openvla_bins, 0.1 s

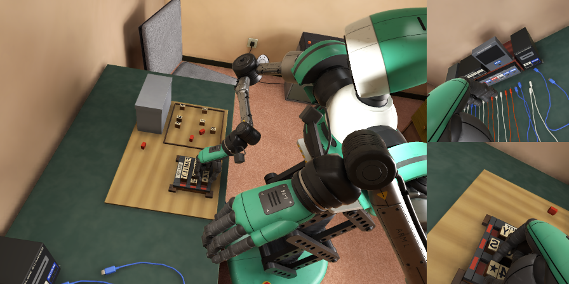R -28 123 1036, -15 82 55, -98 -18 0, 12, tips 15 28 124, 16 64 126, 6 45 62, -10 43 56, -22 42 51. L 51 143 492, -12 66 74, 98 -6 21, 96, tips 15 12 123, 21 -106 124, 4 -106 125, -13 -107 122, -28 -104 102. Base. Camera 902, 12 -66 -74

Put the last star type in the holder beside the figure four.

129 126 125 128 128 128 41 128 128 128 128 129 128 128 128 128 128 128 129 128 128 128 128 128 128 128 128 128 255 128 128 128 128 128 128 128 128 128 128 128 128 128 128 128 128 128 128
